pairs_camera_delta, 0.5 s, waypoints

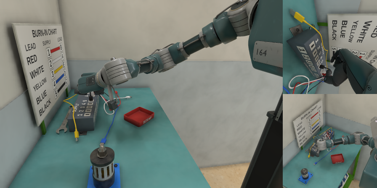R -208 -2 666, -17 26 95, -98 2 -18, 16, tips 17 25 106, 17 68 107, 6 44 75, -10 40 66, -21 40 60. Base. Camera 1194, 4 -92 -39

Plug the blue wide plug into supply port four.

position x=+33 y=+22 z=-50 rotation rx=-32.9 ry=+6.7 rz=-1.7 grip=+1 thumb thumb_x=+0 thumb_y=+0 thumb_z=+0 index index_x=+0 index_y=+1 index_z=+0 middle middle_x=+0 middle_y=+0 middle_z=+0 ring ring_x=+0 ring_y=+0 ring_z=+0 little little_x=+0 little_y=-1 little_z=+0 | base forward=+0 left=+0 turn_left=+0.0
